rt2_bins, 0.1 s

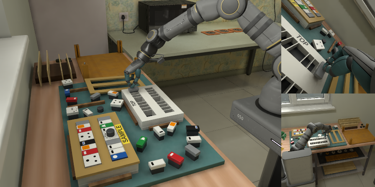R 459 -376 883, 1 -1 -100, 100 -1 1, 0, tips 13 38 102, 14 46 104, 6 37 55. Base. Camera 755 488 1321, -32 -83 -46, -93 36 0

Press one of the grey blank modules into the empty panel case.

0 128 128 128 128 128 128 255 128 128 128 128 128 128 128 128 128 128 128 128
